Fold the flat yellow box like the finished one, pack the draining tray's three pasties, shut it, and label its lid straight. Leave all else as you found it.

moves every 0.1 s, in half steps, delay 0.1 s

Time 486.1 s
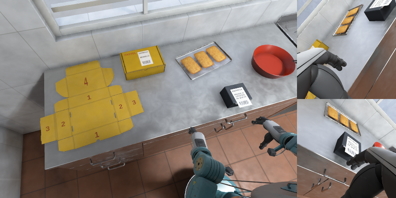C563 R630684297500600500505500600096t515488623i521606624m504606625e689665242 L553680284500600500495500400096t515512623i521394624m504394625e523635192

hold
R500506500e509500514 L500506500e504510498
R500518500e523506540 L500518500e510528498
R501536501e532516556 L500536500e514548496
R501548501e525530544 L501548501e517558496
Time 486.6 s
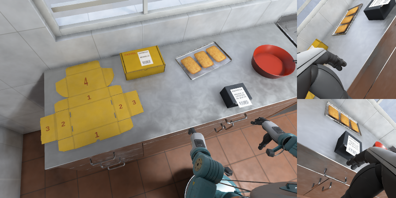C563 R630687297500600500505500600096t515488623i521606624m504606625e691665246 L553683284500600500495500400096t515512623i521394624m504394625e524638192

R500556500e512540516 L500556500e518560495
R499550499e503544503 L499550499e514554496
R500544500e500546503 L499544499e510550498
R500540500e499546504 L501540501e508550500
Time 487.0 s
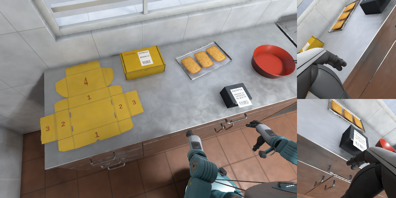C563 R630697297500600500505500600096t515488623i521606624m504606625e694673251 L552694284500600500495500400096t515512623i521394624m504394625e528649191

R500534500e497544506 L501536501e508548500
R500520500e497532506 L500520500e506536500
R500506500 Le504518498
hold
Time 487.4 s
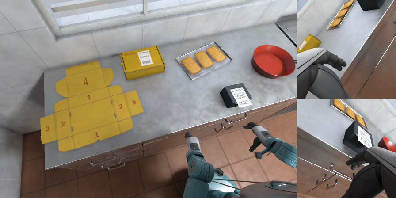C563 R630703297500600500505500600096t515488623i521606624m504606625e694681252 L553700284500600500495500400096t515512623i521394624m504394625e529659191

hold
hold
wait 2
B501504501
B501511504
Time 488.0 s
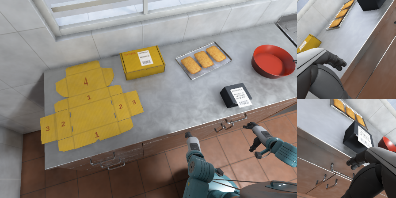C563 R630703297500600500505500600096t515488623i521606624m504606625e693682253 L553699284500600500495500400096t515512623i521394624m504394625e529659191

B502520506
B503527508
B504534510
B504541512
